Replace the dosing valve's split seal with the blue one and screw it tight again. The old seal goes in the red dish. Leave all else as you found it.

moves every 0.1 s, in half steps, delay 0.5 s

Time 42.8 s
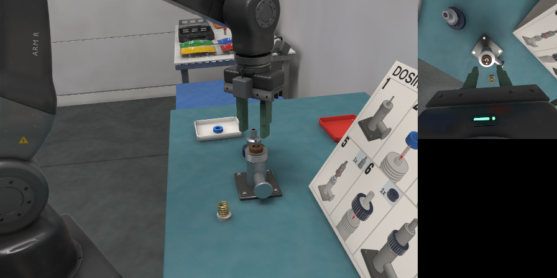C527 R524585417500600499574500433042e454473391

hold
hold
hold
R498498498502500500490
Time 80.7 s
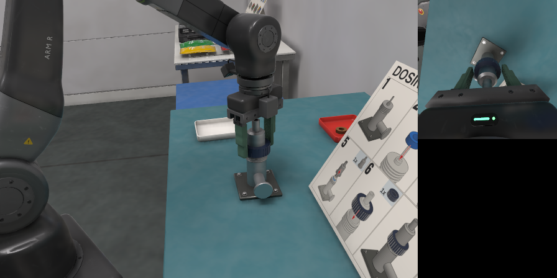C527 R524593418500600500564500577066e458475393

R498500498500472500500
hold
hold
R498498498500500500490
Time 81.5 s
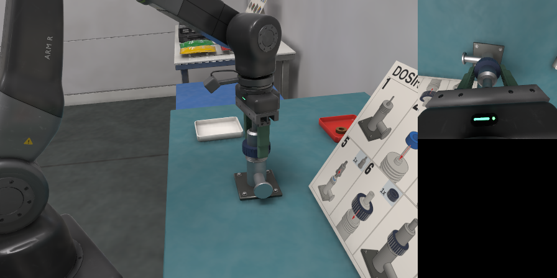C527 R524593418500600500472500596056e458475393

R498498498500586500500
R498500498500602498500
R498500498500610498500
R498500498500610500500
R498500498500610500500
R498500498500612500500
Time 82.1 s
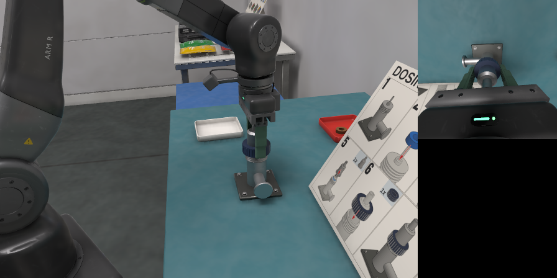C527 R524593418500600500502500600056e458475393

R498500500500612500500
R498500500500612500500
R498500498500610500500
R498500498500610498500
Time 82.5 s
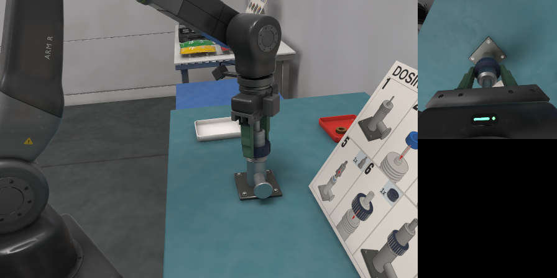C527 R524593418500600500573500568056e458475393

R498500498500612500500
R498500498500612500500
R498500498500610500500
R498500498500610500500
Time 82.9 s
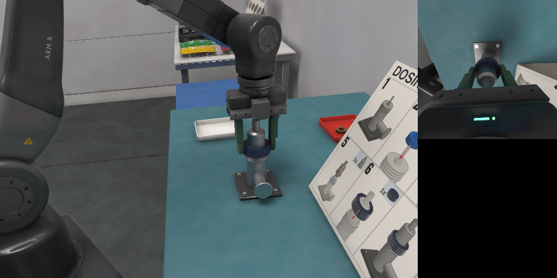C527 R524593418500600500600500493056e458475393

R498500498500612500500
R498500498500612500500
R498500498500612500500
R498500498500610500500
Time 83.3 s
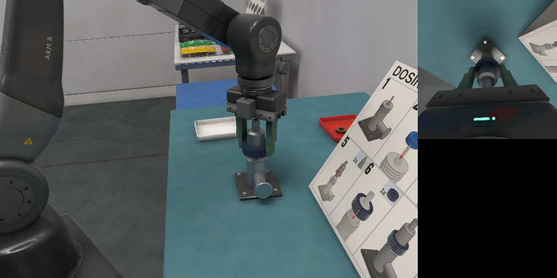C527 R524593418500600500563500422056e458475393

R498500498500610500500
R498500498500612500500
R498500498500612500500
R498500498500610500500
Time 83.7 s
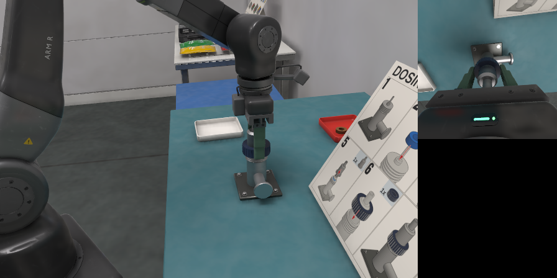C527 R524594418500600500486500401056e458475393

R498500498500610500500
R498500498500612500500
R498500498500612500500
R498500498500606500510
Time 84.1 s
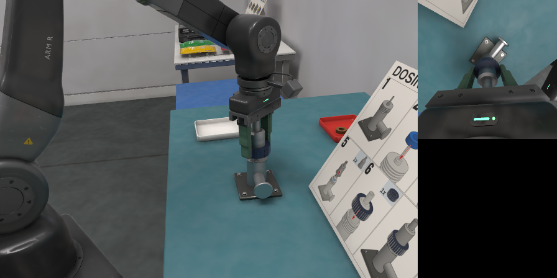C527 R524594418500600500418500443056e458475393

R498500498500584500506
R498498498500556500510
R498498498500528500500
hold
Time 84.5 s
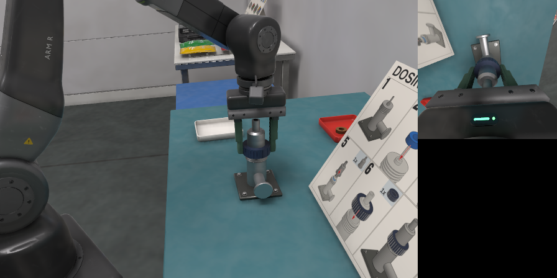C527 R524594418500600500402500521056e458475393

hold
R498500500500500500500
hold
hold
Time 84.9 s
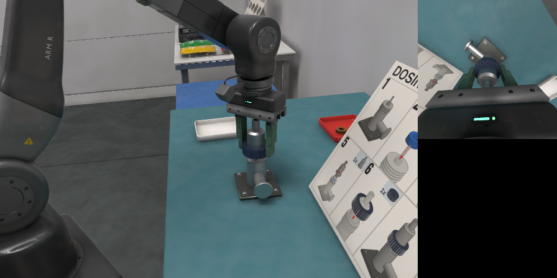C527 R524594418500600500427500568061e458475393

R498498500
hold
R498498500500496500500
R498498500500470500500
R498498500500440500500
R498498498500414500500
R498500498500398500500
R498500498500392500500
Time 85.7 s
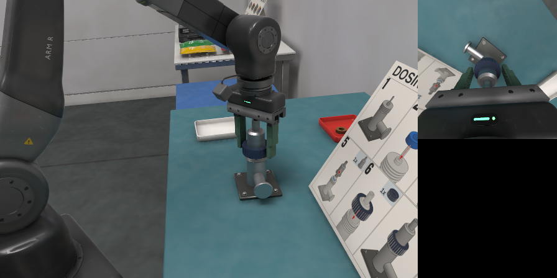C527 R524594418500600500428500569066e458475393

R498498500500390500500
R500498500500388500500
R500498500500388500500
R498500498500390500500
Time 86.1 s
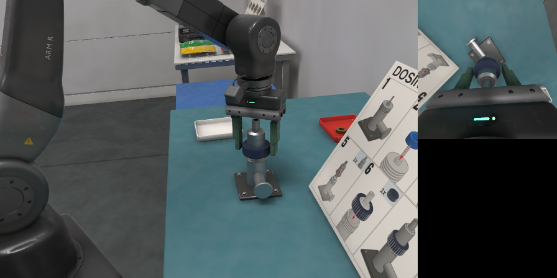C527 R524594418500600500404500527066e458475393

R498498498500390500500
R498498500500388500500
R498498500500388500500
R498500500500390500500
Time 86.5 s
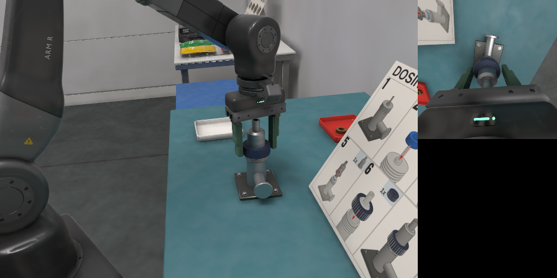C527 R524594418500600500414500449066e458475393

R498500498500390500500
R498500498500388500500
R498498500500388500500
R498498500500390500500
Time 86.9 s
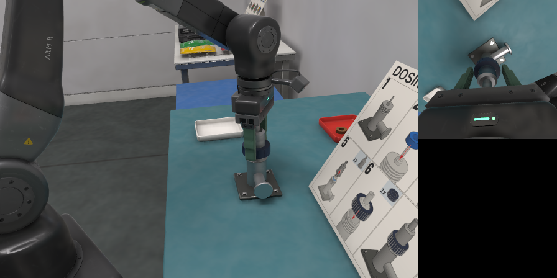C527 R524594418500600500479500402066e458475393

R498498500498390500500
R498498498498388500500
R498500500500388500500
R498500500500390500500
